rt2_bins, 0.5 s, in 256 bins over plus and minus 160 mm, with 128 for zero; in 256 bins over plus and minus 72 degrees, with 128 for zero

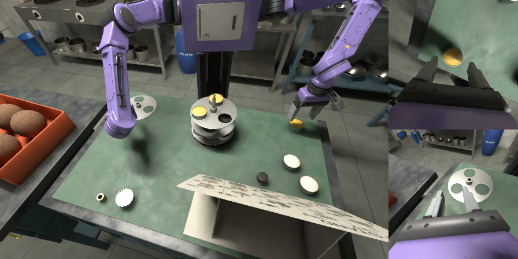R 453 -408 98, -79 -35 -50, -40 92 0, 44. L 493 302 84, 0 0 -100, 8 -100 0, 72. Camera 979 -84 613, -63 -4 -78, -1 100 -5

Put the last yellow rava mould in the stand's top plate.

0 171 122 130 128 128 164 135 128 128 128 128 128 128 60
